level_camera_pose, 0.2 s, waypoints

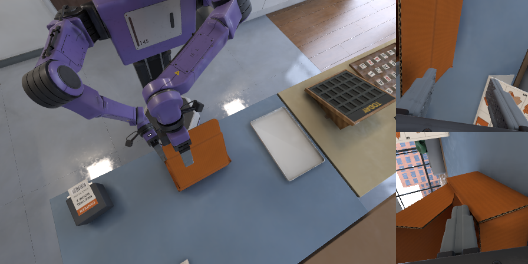R -112 743 184, 57 31 -76, -19 95 24, 0. L -26 548 152, 20 91 -36, 43 -41 -80, 70. Base. Camera 835, 3 93 38, 100 -4 0
R472686296557531424481595524000 L494637288520591464543459420070 B500500500

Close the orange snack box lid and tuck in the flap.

R472687296556532424481595526000 L490642295523587457541451423070
